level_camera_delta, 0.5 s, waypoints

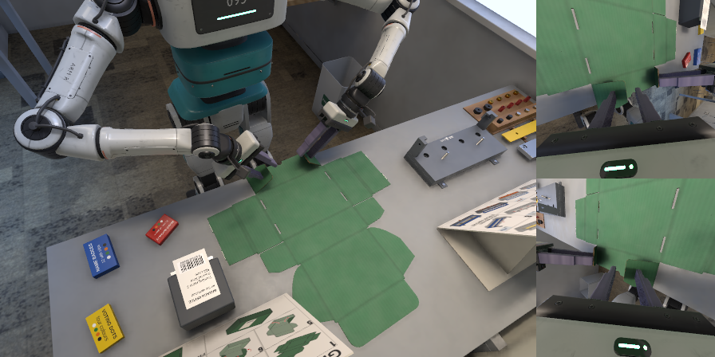R 32 687 487, 54 79 29, -69 61 -38, 45. L 157 688 556, -54 79 -29, -69 -61 -38, 45. Base. Camera 749, 5 83 55, 100 -6 0

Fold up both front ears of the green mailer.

R512525506500500499499 L487525493500500500499
